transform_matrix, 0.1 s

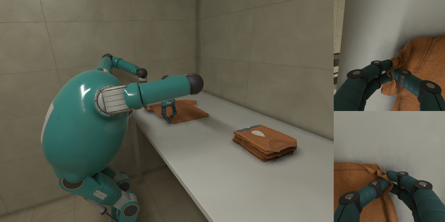R 415 29 29, 0 0 -100, -100 0 0, 0, tips 0 -9 145, 12 3 147, -12 3 147. L 354 318 46, -1 0 -100, 97 23 0, 0, tips 0 10 145, 12 -2 147, -12 -2 146. Base. Camera -21 -993 490, 36 87 -34, 91 -40 -5
right matrix: 0.002 -1.000 -0.001 0.415 -1.000 -0.002 -0.002 0.029 0.002 0.001 -1.000 0.029; gripper: 0.000; thumb: 0.000 -0.009 0.145; index: 0.012 0.003 0.147; middle: -0.012 0.003 0.147
left matrix: -0.228 0.974 -0.005 0.354 0.974 0.228 0.002 0.318 0.003 -0.004 -1.000 0.046; gripper: 0.000; thumb: 0.000 0.010 0.145; index: 0.012 -0.002 0.147; middle: -0.012 -0.002 0.146
base: 0.000 0.000 0.000

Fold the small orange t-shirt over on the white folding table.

right matrix: 0.001 -1.000 -0.001 0.420 -1.000 -0.001 -0.002 0.028 0.002 0.001 -1.000 0.036; thumb: 0.000 0.017 0.131; index: 0.012 -0.018 0.135; middle: -0.012 -0.018 0.135
left matrix: -0.194 0.981 -0.005 0.365 0.981 0.194 0.003 0.318 0.003 -0.004 -1.000 0.061; thumb: 0.000 -0.014 0.132; index: 0.012 0.018 0.135; middle: -0.012 0.015 0.136
